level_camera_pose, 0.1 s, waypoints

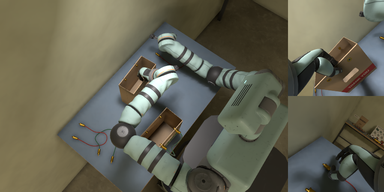R 130 1263 845, -18 97 16, 66 0 75, 11, tips 14 22 90, 14 56 92, 5 36 63. L 9 1132 565, -6 100 4, 82 7 -57, 0, tips 13 -32 104, 17 -43 106, 3 -43 105. Base. Camera 1310, 0 92 39, 100 0 0
R532816461482597516566500575011t500500500i500500500m500500500 L502783391494600504582507443000t500500500i500500500m500500500 B500500500

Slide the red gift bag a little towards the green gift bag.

R533816461482597516565500576012t501500500i500501500 L504783388494600504582507443000t501492498i500505498m500502499
